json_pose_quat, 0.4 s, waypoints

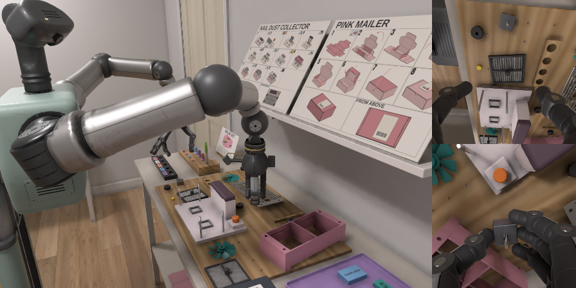R 587 -134 130, 1 1 -100, 52 86 1, 24, tips 0 -20 145, 23 14 146, 0 22 148, -23 16 146. L 470 257 174, 0 -24 -97, 100 -1 0, 74, tips 0 47 145, 23 -102 129, 0 -45 147, -23 -103 129. Base. Camera 145 -936 614, 35 88 -32, 92 -39 -4
{"right": {"position": [0.587, -0.134, 0.130], "rotation": [0.002, 0.268, 0.963, 0.006], "gripper": 0.024, "thumb": [0.000, -0.020, 0.145], "index": [0.023, 0.014, 0.146], "middle": [0.000, 0.022, 0.148], "ring": [-0.023, 0.016, 0.146]}, "left": {"position": [0.470, 0.257, 0.174], "rotation": [0.085, 0.707, 0.697, -0.086], "gripper": 0.074, "thumb": [0.000, 0.047, 0.145], "index": [0.023, -0.102, 0.129], "middle": [0.000, -0.045, 0.147], "ring": [-0.023, -0.103, 0.129]}, "base": [0.000, 0.000, 0.000]}

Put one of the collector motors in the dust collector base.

{"right": {"position": [0.505, -0.090, 0.139], "rotation": [-0.002, 0.116, 0.993, 0.003], "gripper": 0.009, "thumb": [0.000, -0.018, 0.145], "index": [0.023, 0.015, 0.146], "middle": [0.000, 0.014, 0.146], "ring": [-0.023, 0.017, 0.146]}, "left": {"position": [0.470, 0.258, 0.174], "gripper": 0.075, "index": [0.023, -0.103, 0.130], "middle": [0.000, -0.046, 0.147], "ring": [-0.023, -0.102, 0.129]}}
